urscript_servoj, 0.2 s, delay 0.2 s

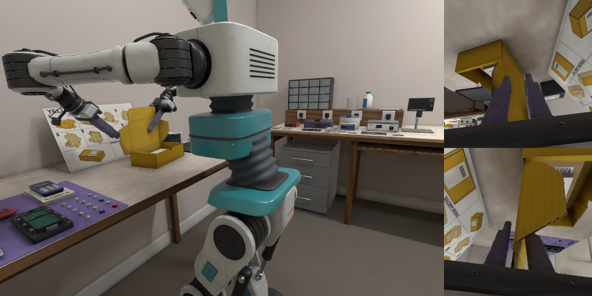R joints 72 35 -66 71 -70 74 -61, 568 -80 146, 0 70 -71, -100 0 0, 26. L joints 87 38 -93 70 -48 64 -70, 568 93 147, -1 -71 -71, 100 -1 0, 26. Torso joints 346. Base. Camera -343 623 300, 55 -80 -23, -83 -56 -4
servoj([1.2566, 0.6077, -1.1492, 1.2391, -1.2224, 1.2931, -1.0667]) # right
rq_move(204) # right
servoj([1.5263, 0.6648, -1.6280, 1.2223, -0.8440, 1.1233, -1.2240]) # left
rq_move(204) # left
set_torso([0.346])
set_base([0.000, 0.000, 0.0000])

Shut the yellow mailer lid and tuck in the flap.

servoj([1.2579, 0.6071, -1.1493, 1.2389, -1.2224, 1.2939, -1.0656]) # right
rq_move(248) # right
servoj([1.5292, 0.6671, -1.6291, 1.2293, -0.8496, 1.1177, -1.2222]) # left
rq_move(252) # left
